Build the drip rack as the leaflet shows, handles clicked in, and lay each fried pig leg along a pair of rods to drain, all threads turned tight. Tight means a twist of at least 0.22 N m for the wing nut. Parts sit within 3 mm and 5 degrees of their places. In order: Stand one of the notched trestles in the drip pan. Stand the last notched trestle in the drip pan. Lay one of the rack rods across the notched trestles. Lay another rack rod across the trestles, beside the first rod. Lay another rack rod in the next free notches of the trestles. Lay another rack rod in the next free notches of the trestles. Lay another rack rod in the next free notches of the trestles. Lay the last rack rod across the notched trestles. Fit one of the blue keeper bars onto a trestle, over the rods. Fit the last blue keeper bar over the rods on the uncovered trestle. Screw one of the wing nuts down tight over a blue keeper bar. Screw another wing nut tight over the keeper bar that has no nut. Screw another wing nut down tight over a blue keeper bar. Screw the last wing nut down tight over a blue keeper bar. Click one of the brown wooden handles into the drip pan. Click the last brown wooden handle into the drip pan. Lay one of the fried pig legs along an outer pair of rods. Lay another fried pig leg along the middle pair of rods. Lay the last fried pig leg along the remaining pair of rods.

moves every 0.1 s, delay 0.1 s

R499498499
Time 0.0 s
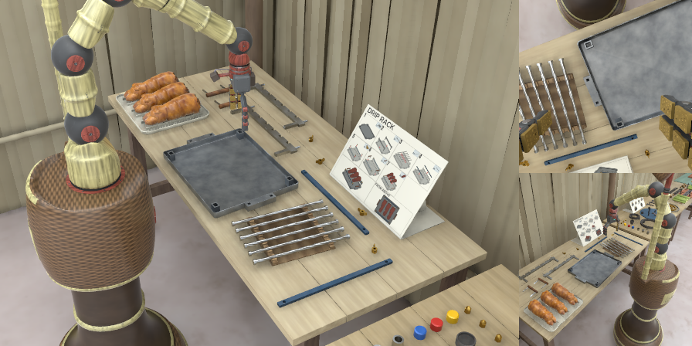C536 R483782719500600500479500598132e401658684

B501503503
B503510510
R499499500 B506519519
B509529529
B511538539
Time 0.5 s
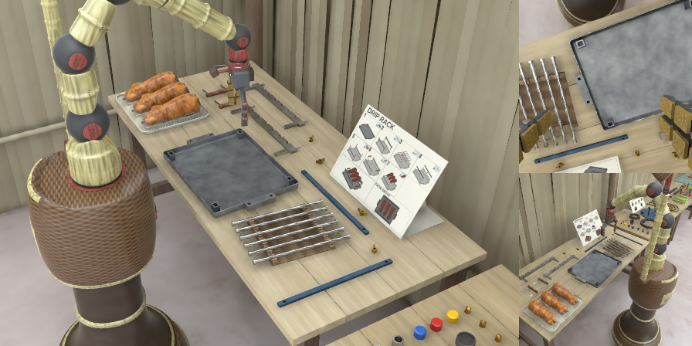C536 R482781729500600500475500597132e401658690

B513546547
B515552553
B516557558
B517562562
B517565565
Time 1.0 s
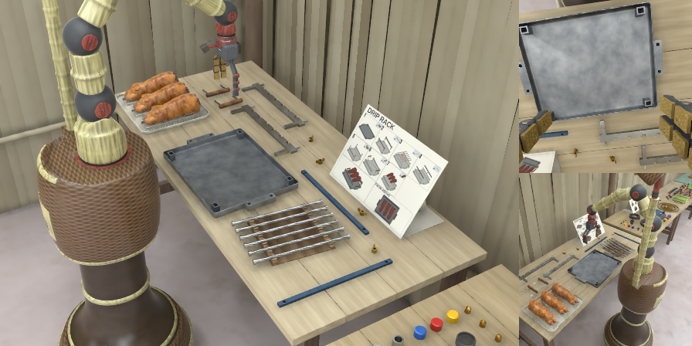C536 R469782781500600500457500590132e397658724

B517565566
B517564565
B517562563
B516558559
B514553554
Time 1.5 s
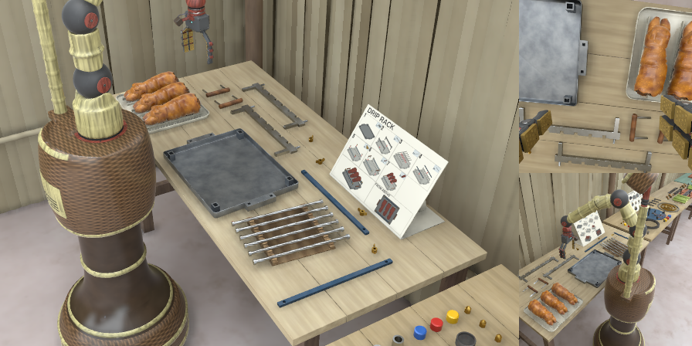C536 R438782840500600500436501577132e382658767

B513546547
B511539539
B509530530
B506521521
B503511511
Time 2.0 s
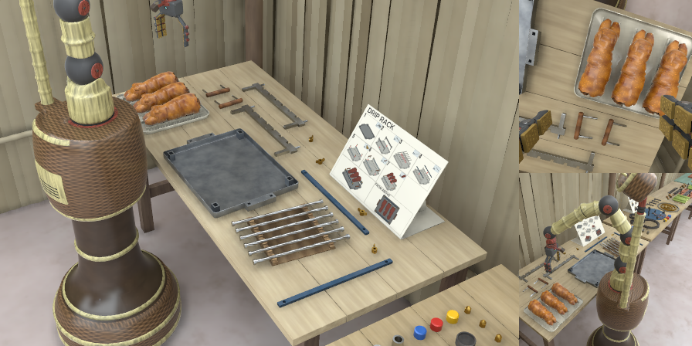C536 R411782871501600500425501566132e367658793

hold
hold
hold
hold
hold
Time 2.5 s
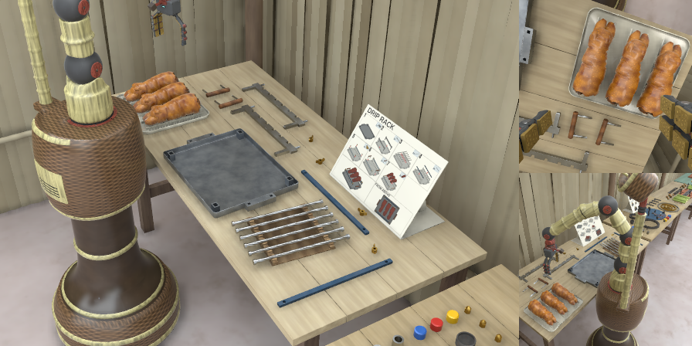C536 R410781873500600500424500565132e365658796

R513494494500499500460
R530490486500497500460
R546494480500493500460
R556501477500488500500
R560508476500484500500
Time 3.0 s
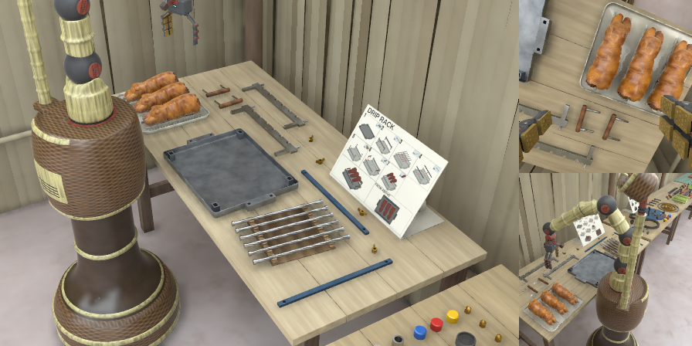C536 R424780868500600500419500559132e369658796

R560512476500481499500
R559515476500481498500
R558517476500481498500
R557521476500480499500
R556525477499480499460
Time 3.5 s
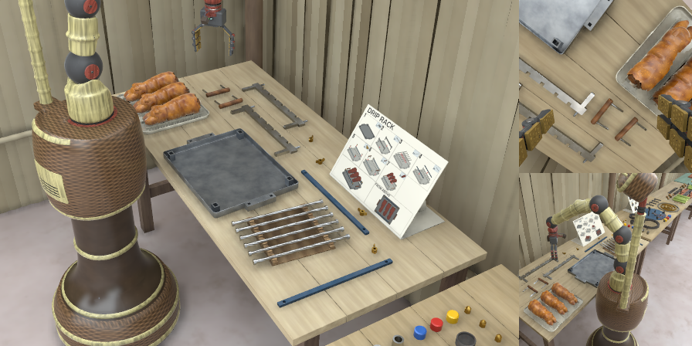C536 R457788856499600500404499527125e386664799

R555528478499480498460
R553531479500480498460
R549536479500481498460
R546540480500481498460
R542545483500480499465
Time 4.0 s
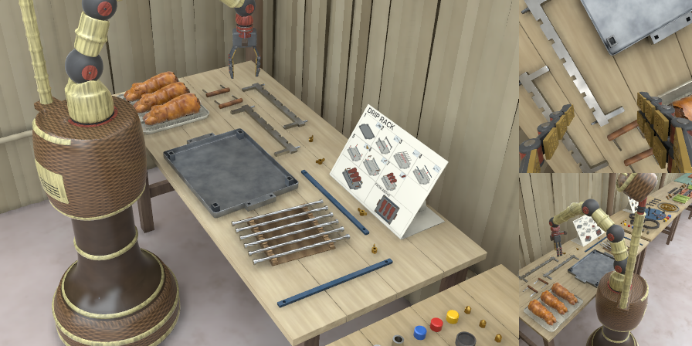C536 R487806845499600499401499490080e409678802

R538548485500480499500
R531553488500481498500
R524554490500483498500
R514551493500486498500
R508544496500491498500
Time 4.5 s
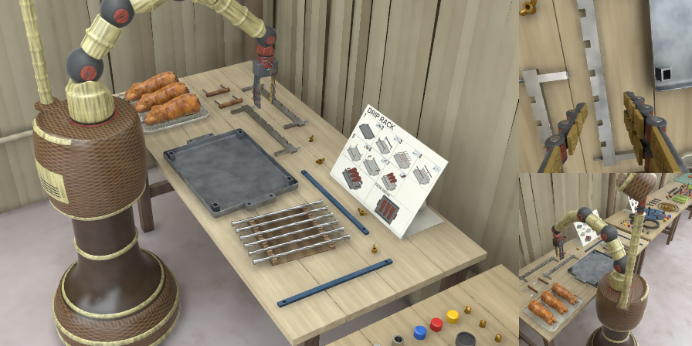C536 R506834838499600499410498457050e429699804

R503535499500495499500
R500526500
R499514501
hold
hold
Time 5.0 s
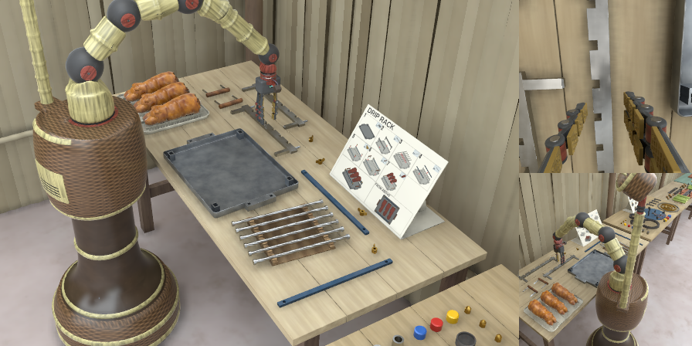C536 R508849838499600499413499451050e435712805

hold
hold
R499499500
R498498500
hold
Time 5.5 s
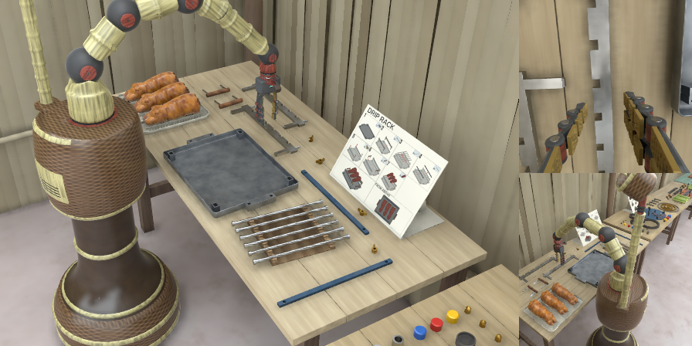C536 R508849838500600499413499451050e435712805

R498497500
hold
hold
R501510501501499499494
R503522502501499498500
R501525501
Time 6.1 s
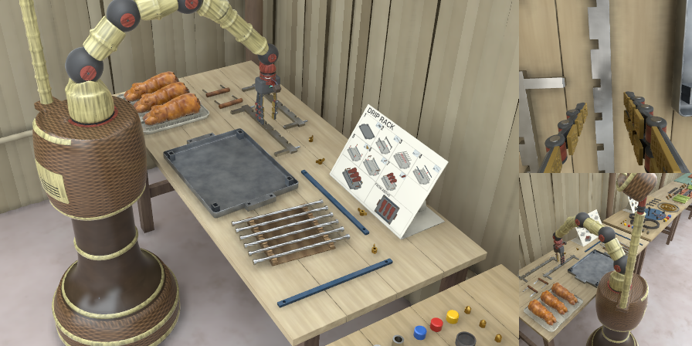C536 R508850838500600499413500450050e435713806

R500519501
R498509500
R498502499
hold
hold
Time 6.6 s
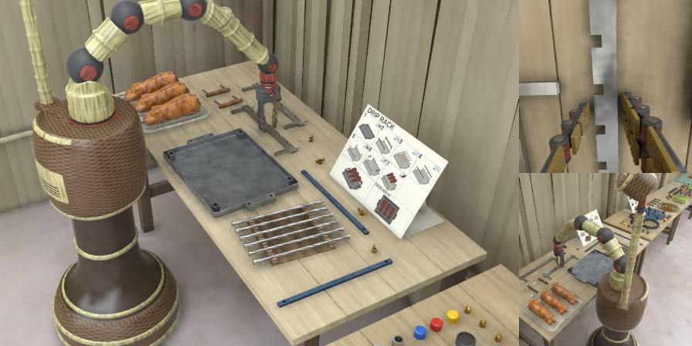C536 R509859839501600500413501450044e438719807

hold
hold
R498498500501500499475
hold
hold
hold
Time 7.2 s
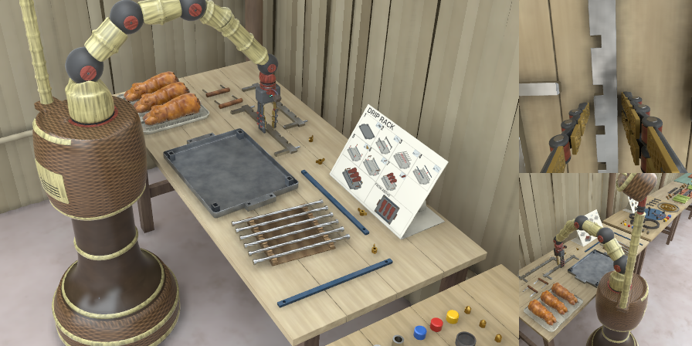C536 R508859839502600501413502450044e437718806

hold
hold
hold
hold
R499498500500500500500
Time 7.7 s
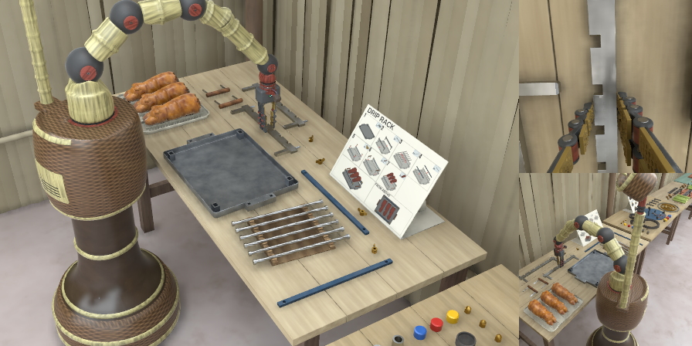C536 R508859839502600501413502450030e437718806

hold
hold
hold
R499490499500500499500
R499476498500499498500
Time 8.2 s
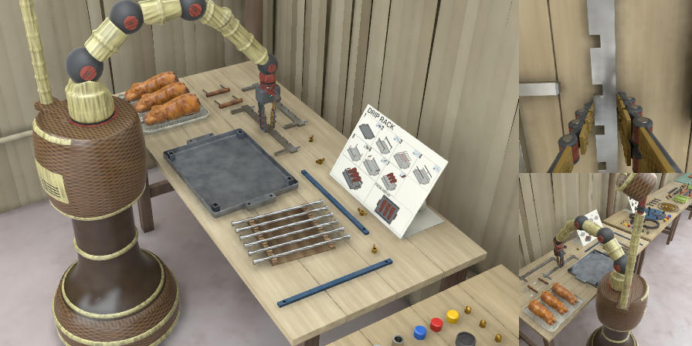C536 R508859839501600501413502450029e437719806

R500462494501497492500
R498456486502494483500
R495460478504492478500
R494467474506492477500
R495475472507492479500
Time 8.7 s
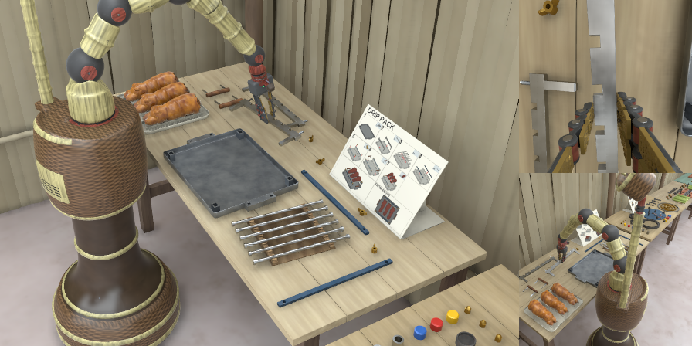C536 R508844833524597506421523444029e426699800

R497481472507493481500
R497483471509495482500
R495483469512495481500
R492484466514495480500
R492485462515497479500
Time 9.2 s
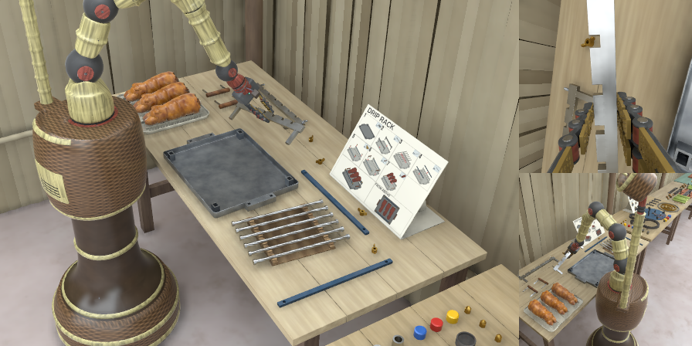C536 R506834817556578527444560443029e419688785

R492487462518499480500
R494490464519500481500
R494492466519501481500
R494493467519502481500
R493494468520502482500
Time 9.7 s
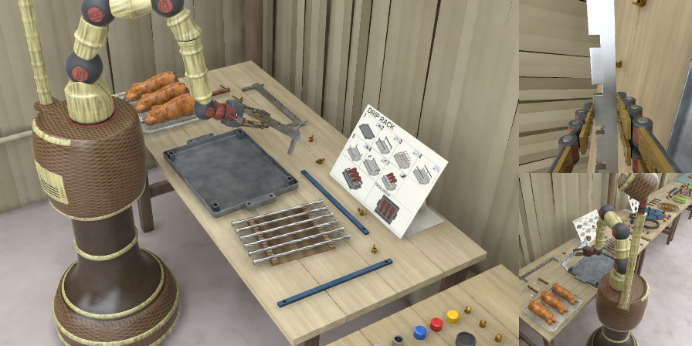C536 R503829797578540549474591467029e425700764

R493497468519502482500
R493500468516503484500
R493505474511504490500
R495507483506503495500
R497504492
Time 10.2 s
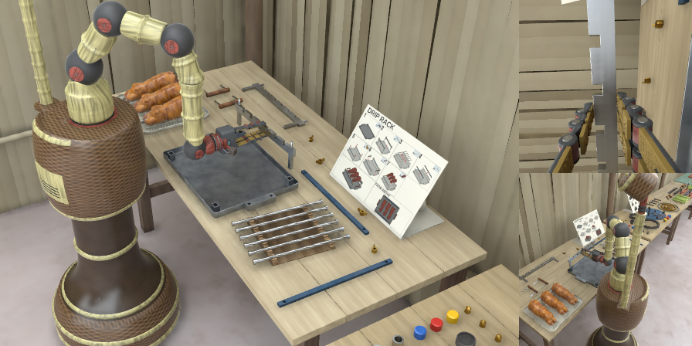C536 R500830780585501552500600498029e432726746

hold
hold
hold
Re523502494
Re523502495
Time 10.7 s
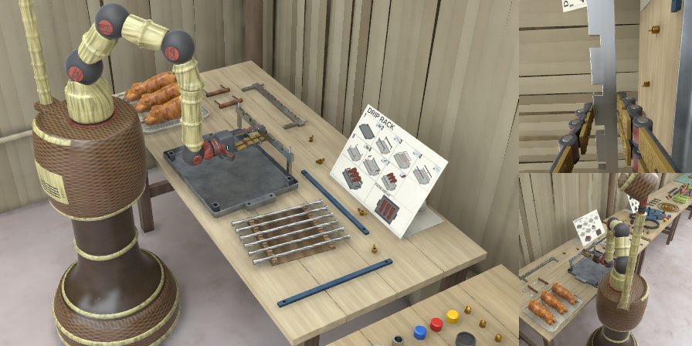C536 R500832778586499551501600500029e432729744

hold
hold
R498503500
R499509500
R499508500501500499500
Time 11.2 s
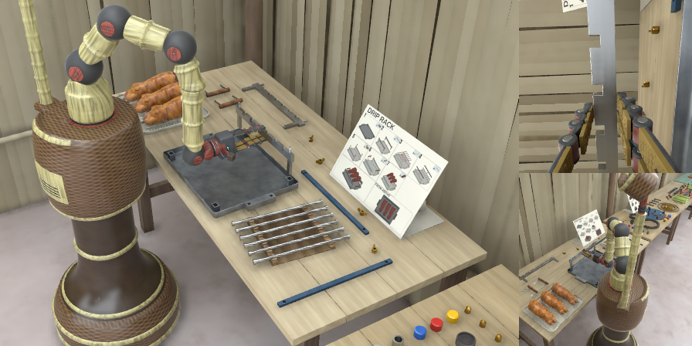C536 R500833778586499551501600500029e434730744

R499503500
hold
R499498500
R499497500
hold
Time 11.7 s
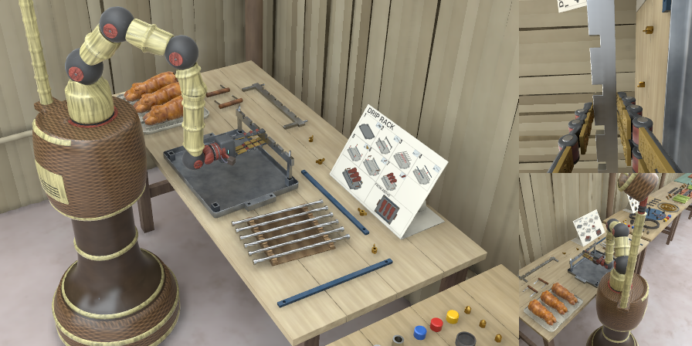C536 R500836778586499551501600501029e435734743

hold
hold
hold
R499496500
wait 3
R498500499
R498503499
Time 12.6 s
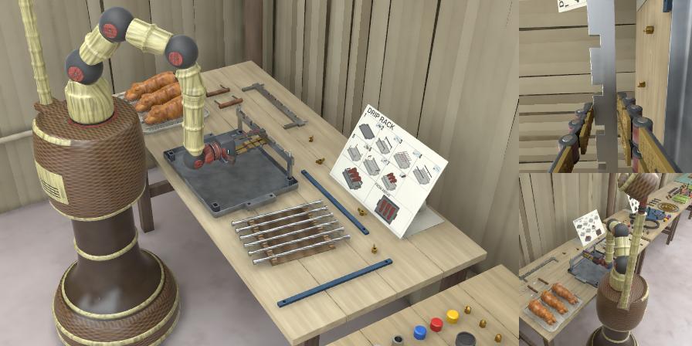C536 R500836778586499551501600501029e435733743

R498505500
R499504500
hold
hold
hold
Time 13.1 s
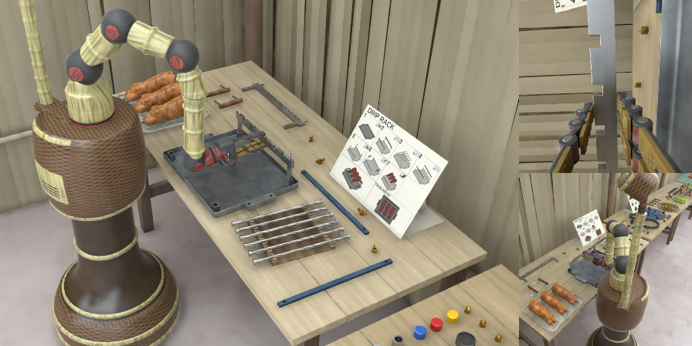C536 R500839778586498551501600501029e435736743

R499502500
R499507500
R499508500
R498507500
R498504500
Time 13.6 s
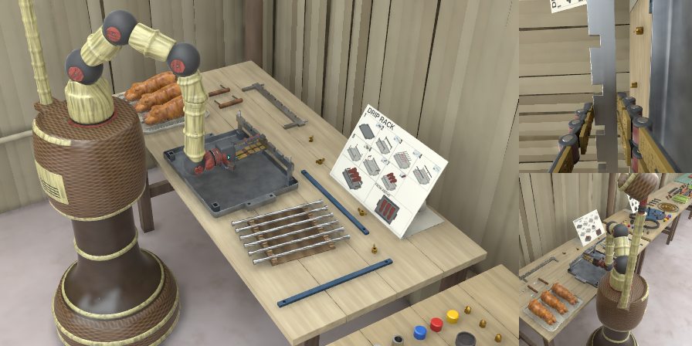C536 R500843778586498551501600501029e436740743

R499501500
hold
R498498500
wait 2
R499498500500500500520
hold
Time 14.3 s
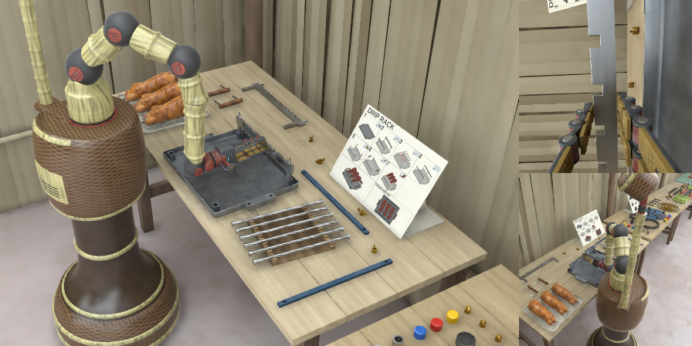C536 R500844778586499551501600501029e436742743

hold
hold
hold
hold
R496499499
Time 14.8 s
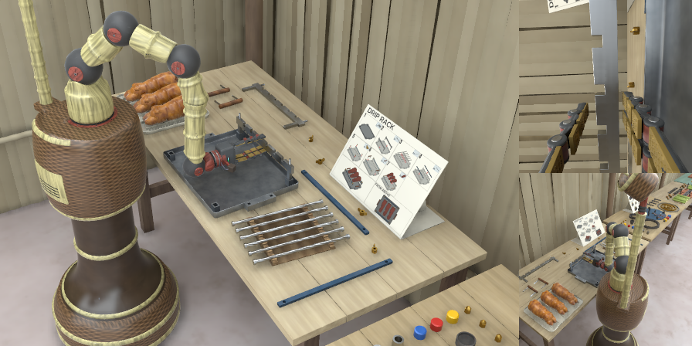C536 R500844778586499551501600501050e436741743

R485499493
R475495487
R477475494500499498500
R487456508499497498500
R499454529495494500500
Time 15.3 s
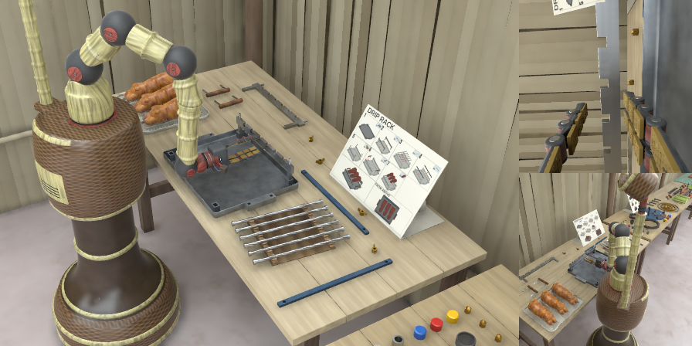C536 R492840775586498551502600501050e433738738

R506462545491492504500
R510473549486492509500
R510483546481494513500
R510489544479495516500
R510492544479496517500
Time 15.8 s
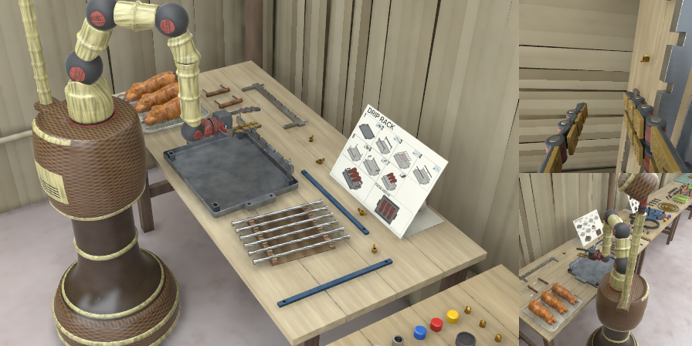C536 R495824796578520559491597479050e427707756

R511495546479498517500
R512498549479500517500
R513500550480502518500
R513501549482503518500
R512503548484506518500
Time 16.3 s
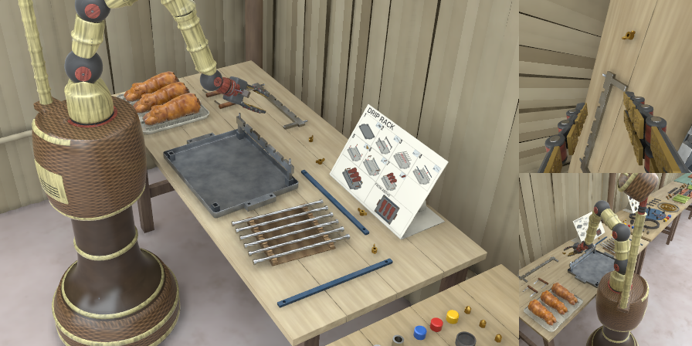C536 R502822823564563544464575444050e414685782

R512505547485508519500
R511506546487509519500
R512507544489510519500
R511509543491511519500
R510510543492512519500
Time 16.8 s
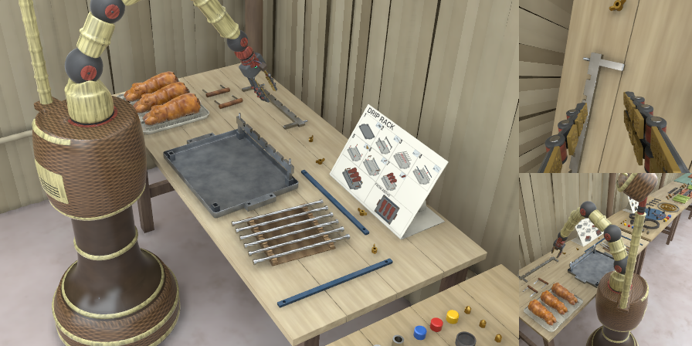C536 R509826849540590515434540436050e419687805

R508511540494512518500
R508511536496510517500
R508512533498509515500
R508514533499507512500
R508517533500504509500
